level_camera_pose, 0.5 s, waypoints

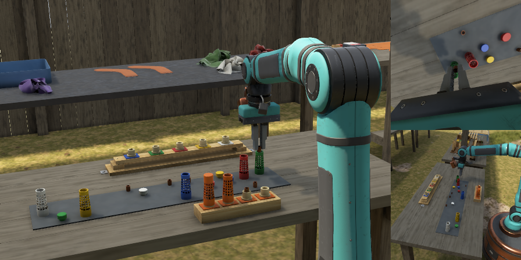R 171 529 1546, 0 100 0, -97 0 -24, 11. Camera 634, -1 30 96, 100 3 0
R543632636500600500403500476011

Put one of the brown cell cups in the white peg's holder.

R525629679500600500403500476008
